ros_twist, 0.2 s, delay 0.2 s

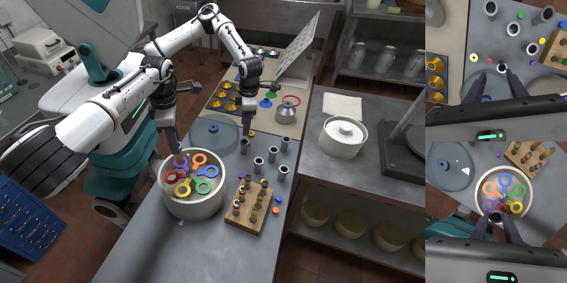R 288 -76 1111, 1 1 -100, 30 -95 -1, 37. L 476 162 997, -1 1 -100, 22 -98 -1, 54. Base. Camera 537 -521 1654, -19 65 -73, 97 23 -4

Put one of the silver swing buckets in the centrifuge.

right_twist: {linear: {x: -0.025, y: -0.049, z: -0.047}, angular: {x: -0.01, y: -0.02, z: 0.06}}
right_gripper: {position: 0.032}
left_twist: {linear: {x: 0.002, y: -0.024, z: -0.033}, angular: {x: -0.05, y: -0.02, z: -0.03}}
left_gripper: {position: 0.054}
cmd_vel: {linear: {x: 0.000, y: 0.000}, angular: {z: 0.00}}
